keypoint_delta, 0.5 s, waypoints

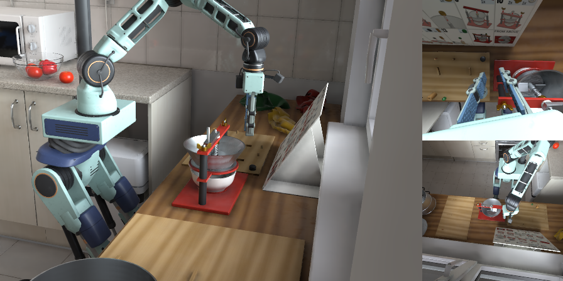R 138 491 1478, 0 100 0, 2 0 -100, 38. Base. Camera 663, 1 34 94, 100 -3 0

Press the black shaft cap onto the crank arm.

R524595535518500498486500501 B500500500
